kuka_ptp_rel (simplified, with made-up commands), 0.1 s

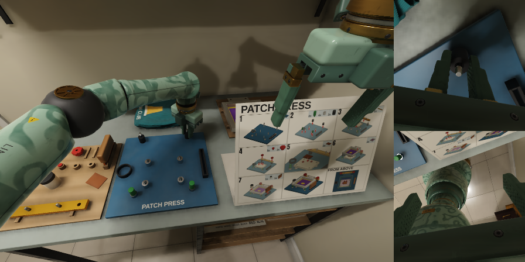R joints 141 47 -97 118 -96 120 -149, 375 -187 325, 0 -1 -100, 1 -100 1, 110. L joints 98 3 -106 49 125 -92 37, 614 48 40, 0 2 -100, -60 -80 -2, 22. Torso joints 272. Base. Camera 175 1 490, 71 1 -71, 2 -100 0

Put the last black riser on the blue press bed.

L: PTP_REL {A1 -0.03, A2 -0.05, A3 0.01, A4 -0.12, A5 0.01, A6 -0.03, A7 -0.06}
L: GRIP(37.3)
